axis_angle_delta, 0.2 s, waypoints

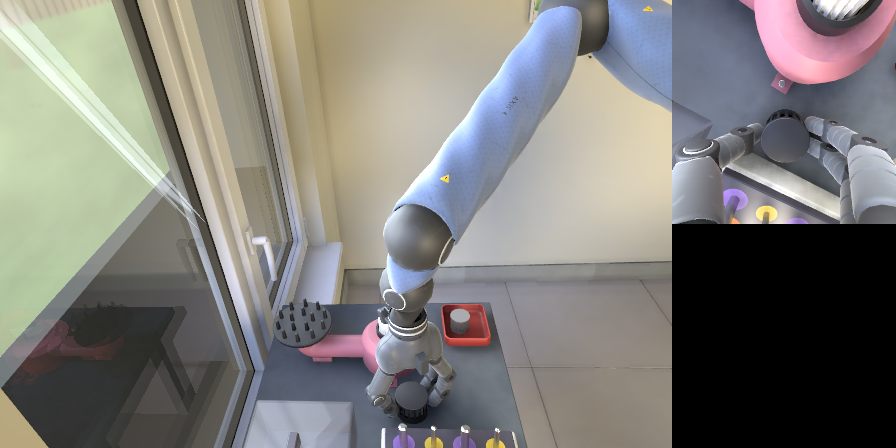R 698 -366 811, 0 -1 -100, -89 -46 0, 52, tips 0 -38 177, 15 36 178, -15 37 178. Base. Camera 701 138 1510, 14 -83 -54, -99 -10 -11

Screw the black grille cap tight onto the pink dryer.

position: 0.0 0.0 0.0; gripper: 3.4; thumb: 0.0 3.0 -1.0; index: 0.0 -2.3 -0.6; middle: 0.0 -2.3 -0.6
base: 0.0 0.0 0.0
